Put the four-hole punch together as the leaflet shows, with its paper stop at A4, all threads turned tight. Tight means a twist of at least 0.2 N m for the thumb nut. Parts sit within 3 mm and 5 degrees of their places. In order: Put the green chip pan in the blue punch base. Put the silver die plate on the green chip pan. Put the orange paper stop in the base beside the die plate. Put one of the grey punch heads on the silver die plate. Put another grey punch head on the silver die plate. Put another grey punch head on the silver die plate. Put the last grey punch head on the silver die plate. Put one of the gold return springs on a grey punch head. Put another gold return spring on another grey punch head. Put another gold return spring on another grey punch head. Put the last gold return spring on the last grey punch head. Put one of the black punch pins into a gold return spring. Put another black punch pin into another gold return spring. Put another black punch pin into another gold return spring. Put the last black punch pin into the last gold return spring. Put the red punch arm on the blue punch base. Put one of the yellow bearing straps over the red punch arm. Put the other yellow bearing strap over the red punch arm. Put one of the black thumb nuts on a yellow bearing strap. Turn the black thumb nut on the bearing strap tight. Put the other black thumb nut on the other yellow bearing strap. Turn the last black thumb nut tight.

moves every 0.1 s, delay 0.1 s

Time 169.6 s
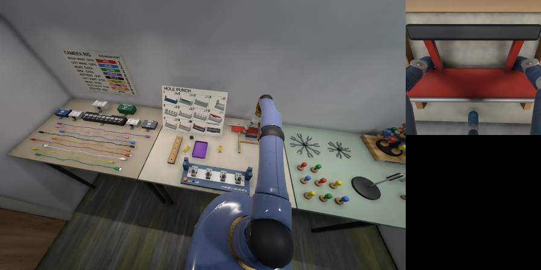C553 R587692412500600501422500562117t500433647i557533646m442533647e566612335

Rt500502500i499500500m504498500
Rt500503500m504497500
Rt500504500m504497500
Rt500504500m504497500
Rt500504500m505498500
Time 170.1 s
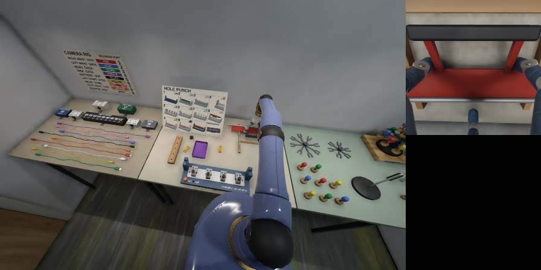C553 R587692412500600501422500562111t500435647i557533646m447530647e566612335

Rt500499500m505498500
Rm505498500
Rm504497500
Rm504497500
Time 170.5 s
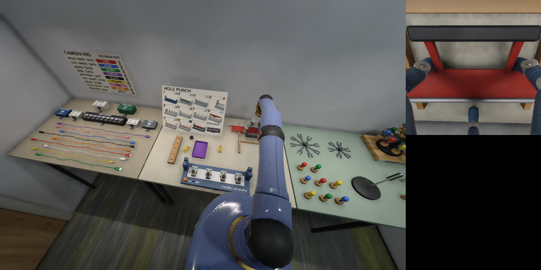C553 R587692412500600501422499562108t500435647i557533646m453527646e566612335

Rm504497500
Rm505498500
Rm505498500
Rm504498500
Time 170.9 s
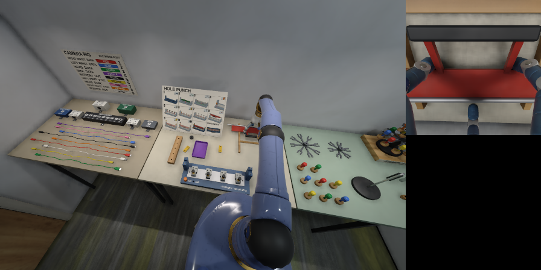C553 R587692412500600501422500562104t500435647i557533646m458524646e566612335

Rm504497500
Rm504497500
Rm504497500
Rm504498500
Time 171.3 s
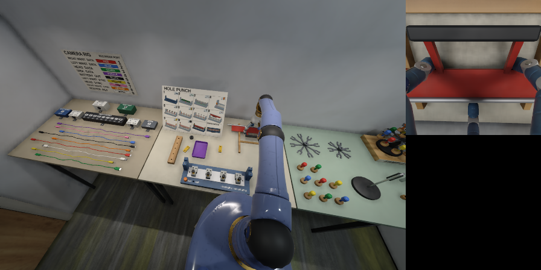C553 R587692412500600501422500562100t500435647i557533646m463521647e566612335

Rm504498500
Rm504498500
Rm504498500
Rt500510500i494497501m504498499
Rt500516500i486492501m511494497
Rt500521499i478488500m518489494
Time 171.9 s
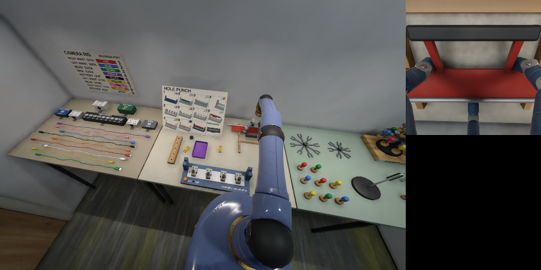C553 R587692412500600500422500562094t500438646i555533647m467520646e566612335

Ri478487500m519488493
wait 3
R500494500
R500487499
R499476494
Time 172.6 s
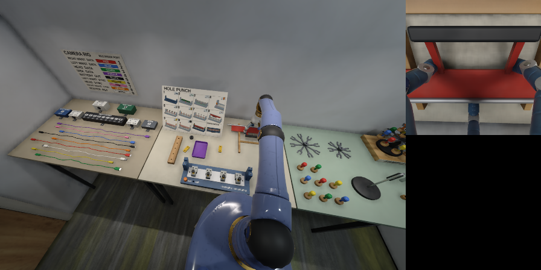C553 R587691411500600500422500562093t500439646i555533647m467520646e566609334

R497467487
R493459476500501500500
R489457465
R484460459
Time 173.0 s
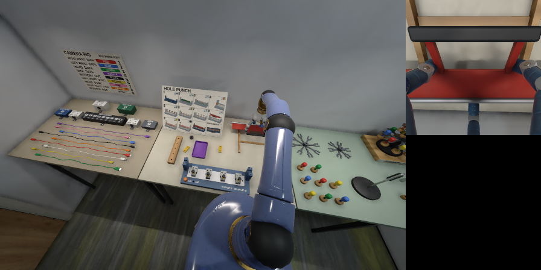C553 R584677404500600501422499563093t500439646i555533647m467520646e565582328

R480464457
R476474458499500501500
R474483460499501501500i479488500m519489494
R473492461
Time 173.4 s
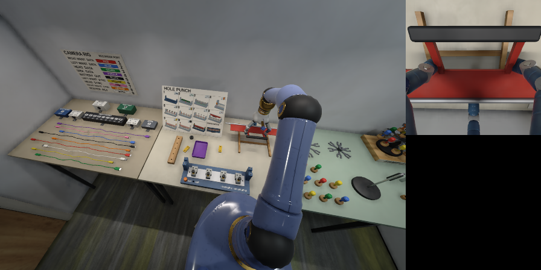C553 R574664385500600502422499563093t500439646i555533647m467520646e560559315

R471496462
R470498463
R469498464
R468499466
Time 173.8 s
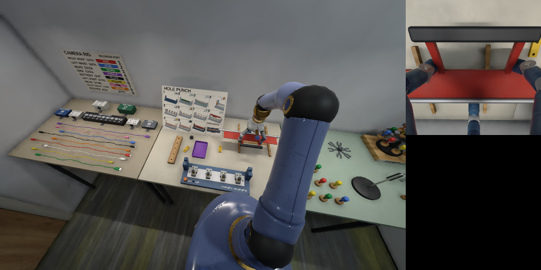C553 R561664369500600502423499563093t500439646i554533647m467520646e554548306

R468499467
R467498467
R466498467499501501500
R465498467
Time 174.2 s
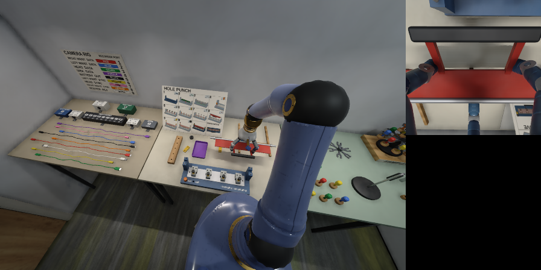C553 R547664354500600501423499564093t500439646i554533647m467520646e547542297

R465499468
R465499469499500500500
R465499470
R464498470
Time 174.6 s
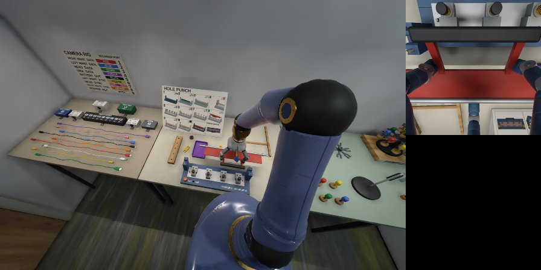C553 R532664341500600501423499564093t500439646i554533647m467520646e541537290

R464498470
R468499473m519490494
R473501478
R481505486
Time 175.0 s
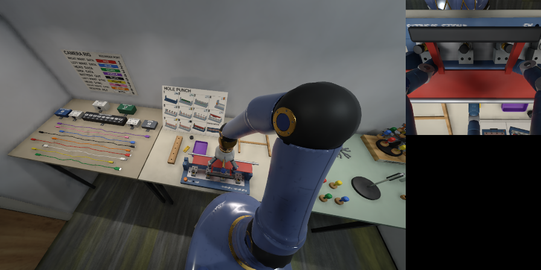C553 R520664330500600501423500564093t500440646i554533647m467520646e536535284

R489510492
R496511497
R499508499
R500503500
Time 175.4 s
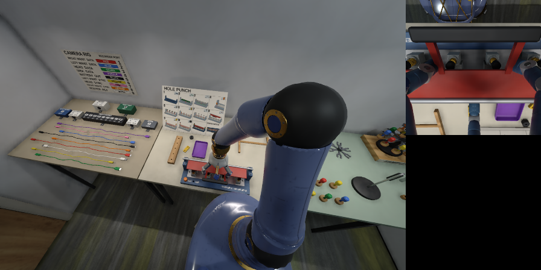C553 R516669327500600500423500564093t500440646i555533647m467521646e534537288

R501500500500501500500
hold
hold
R501499499i479489500m520489493
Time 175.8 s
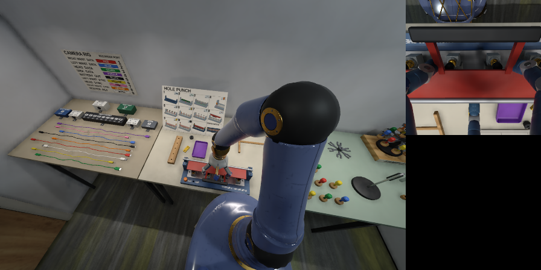C553 R516669327500600500424500565093t500440646i555533647m467521646e533537288

R501500499499499500500
R502502499
R501504499m519490494
R501504499
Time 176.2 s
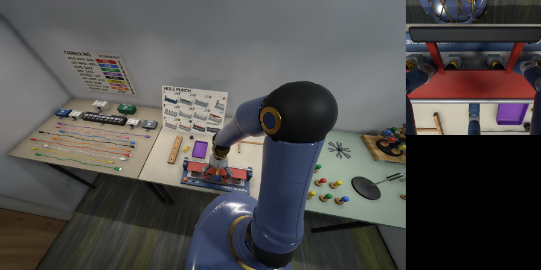C553 R516671327500600499423500564093t500440646i554534647m467521646e533538290

R500504500
R500503500
R500503500
R500502499
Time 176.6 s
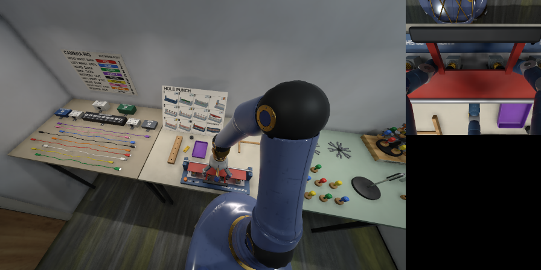C553 R516673327500600499423500564093t500440646i554534647m467521647e533539292

R500502500
hold
R500500500
hold
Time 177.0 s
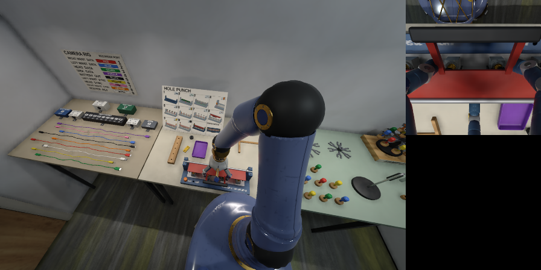C553 R516674327500600500423500564093t500440646i554534647m468521646e533539293

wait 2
R500500499t500508501i489495501m510494498
Rt500499500i500500501m501500500
Ri501500500m499500500
Rt500499500i501501500m499501500
R500499500t500498500i501501500m499501500
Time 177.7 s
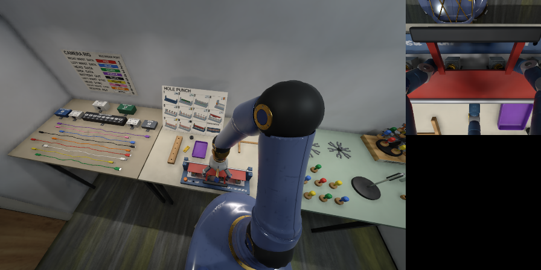C553 R516674327500600500423500564097t500438646i556535647m465522647e532539293

R500498500t500497500i502501500m498501500
R500491500t500493500i508503500m488506500
R500484500t500490500i512505500m479510500
R500481500t500489500i512505500m475513500
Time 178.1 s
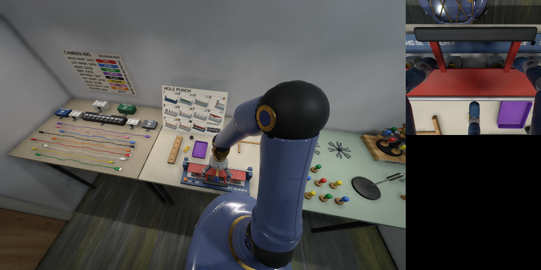C553 R516670327500600500423500564122t500429646i567540647m450530647e533537289

R500482500t500495500i506502500
R500488500t500500501i500499500
Rt500503500i497498500m497501499
Rt500502500i496498500
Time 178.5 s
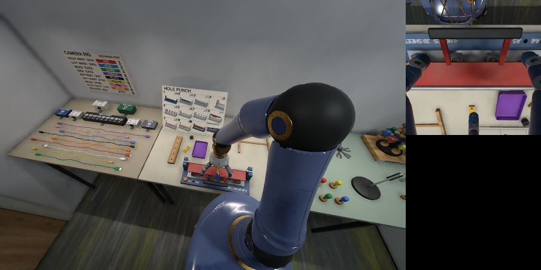C553 R516666327500600500423500564134t500427647i569540647m438537647e535535285

Ri497498500
R500499500t500502500i499499500m502499500
R499495501t500508500i495497500m507496500
R497492504500502500500t500510500i491495500m510494500
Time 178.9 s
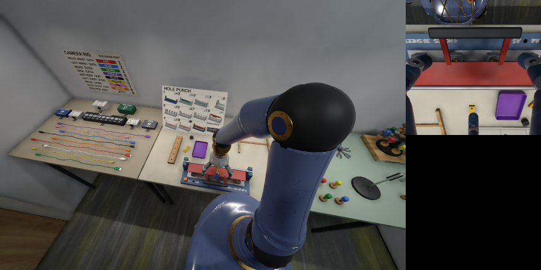C553 R516664327500600500423500564122t500433647i563536647m442534647e535535284

R489493512500507500500t500508500i491495500m510494500
R479497523500513500500t500506500i491495499m510494500e487506512
R469500534500520500500t500504500i491495499m510494500
R462501541500524500500t500504500i490494500m510494500
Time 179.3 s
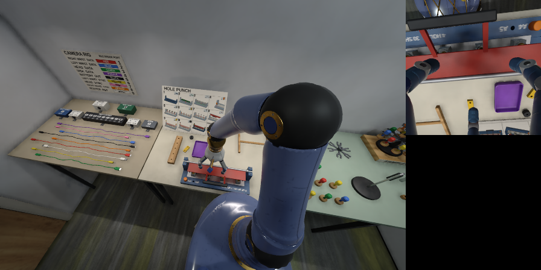C553 R508663336500600499436501577101t500440647i553531646m453527647e530538289

R459502545501526500500t500506500i489494500m510494500
R458506546501527501500t500508500i489494500m510494500
R457516546501528501500t500508500i490494500m510494500
R457527546501527501500t500508500i490494500m510494500
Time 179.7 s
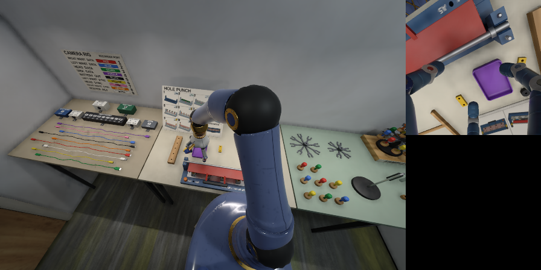C553 R490667355500600498471501596077t500448647i540523646m464520647e518549303

R460536544502525500500t500508500i490494500m510494500
R464538539502523500500t500512500i490494500m505498500
R474530528502517501500t500512500i490494500m505498500
R484519518502510501500t500512500i496497500m503498500
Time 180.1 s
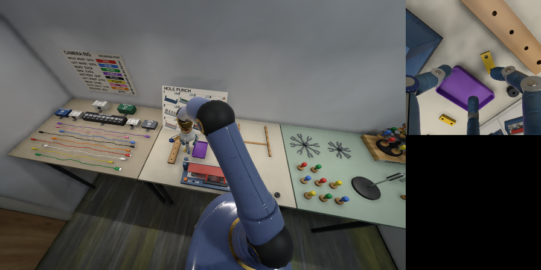C553 R475681371500600499504501600053t500461647i528516647m473516647e505568314

R493509508502505501500t500511500i496498500m503498500
R498503503t500504499i495497498m506496498
Rt500502500i498499500m501499500
Rt500503499i498499499m502499499
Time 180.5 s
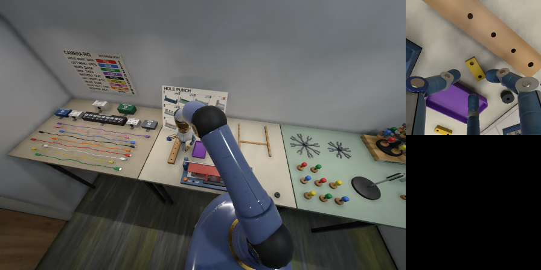C553 R473684373499600500508500600039t500470646i524513646m478513646e503571316

Rt500508498i493496498m507496498
Rt500501500i499500500m501500500
R500502500i502501501m497502501
R500507500
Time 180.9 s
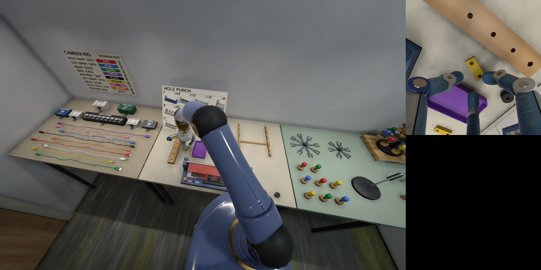C553 R473684373499600500508500600036t500473646i522513646m478513646e503571316

R500512500
R500515500499500500500
R500516500
R500515500
